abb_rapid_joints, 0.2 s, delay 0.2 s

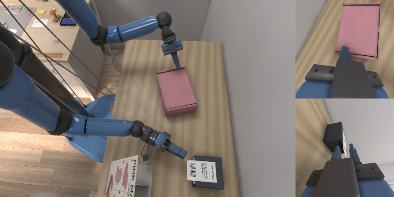R joints -1 -10 83 -113 -34 27, 538 -325 823, 86 -50 -4, 4 -1 100, 30. L joints 4 8 98 38 -87 -85, 551 108 854, 30 -60 -74, -95 -17 -25, 0. Torso joints 659. Base. Camera 430 -447 1591, -4 45 -89, 100 -1 -5
T_ROB_R: MoveAbsJ [-0.7,-10.2,83.1,-112.8,-34.0,27.4], vmax, fine, tool0;
T_ROB_R: g_MoveTo 30.0;
T_ROB_L: MoveAbsJ [3.6,8.2,97.6,38.0,-87.0,-84.6], vmax, fine, tool0;
T_ROB_L: g_MoveTo 0.0;
Set_torso [659.1];
Set_base [0.0,0.0,0.0];

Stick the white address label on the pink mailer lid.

T_ROB_R: MoveAbsJ [6.8,-7.1,77.3,-127.8,-30.3,42.1], vmax, fine, tool0;
T_ROB_L: g_MoveTo 0.4;
Set_base [-0.1,0.0,0.0];
